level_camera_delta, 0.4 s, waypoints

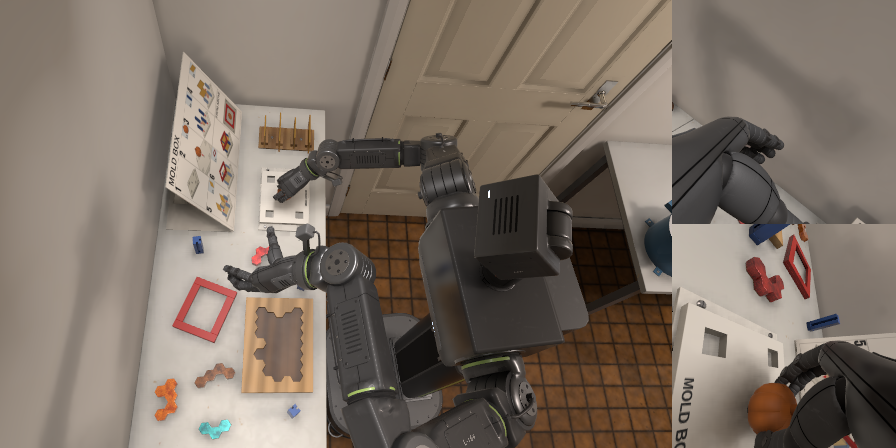R 32 1380 714, -30 92 26, -67 -1 -74, 39, tips 13 12 104, 20 64 105, 5 63 105, -8 36 47, -18 35 43. L -36 864 327, -46 52 72, 68 -31 66, 81, tips 13 10 103, 18 -89 104, 3 -90 105, -11 -90 102, -24 -88 86. Base. Camera 1432, 12 91 41, 99 -13 0

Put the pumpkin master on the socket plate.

R500512499501500500486t501515497i499491498m500494498r500500500l501499501 L500499499500500500500 B500500500
